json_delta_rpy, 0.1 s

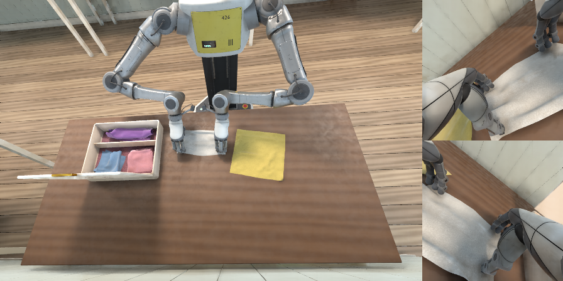R 514 -213 18, 1 0 -100, 100 -6 1, 78, tips 11 3 134, 25 98 135, 6 97 135, -12 93 132. L 519 -21 16, 1 0 -100, -100 6 -1, 87, tips 10 0 134, 25 -103 136, 6 -104 135, -11 -104 132. Base. Camera 997 13 999, -44 -7 -89, 2 100 -9

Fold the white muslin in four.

{"right": {"position": {"x": 0.4, "y": 0.4, "z": 0.8}, "grip": 0.75}, "left": {"position": {"x": 1.6, "y": -0.1, "z": 0.0}, "grip": 0.94, "thumb": {"thumb_x": -0.6, "thumb_y": 3.1, "thumb_z": -0.2}, "index": {"index_x": 0.0, "index_y": -3.4, "index_z": 1.0}, "middle": {"middle_x": 0.0, "middle_y": -3.7, "middle_z": -0.1}, "ring": {"ring_x": -0.1, "ring_y": -3.8, "ring_z": 0.0}}}
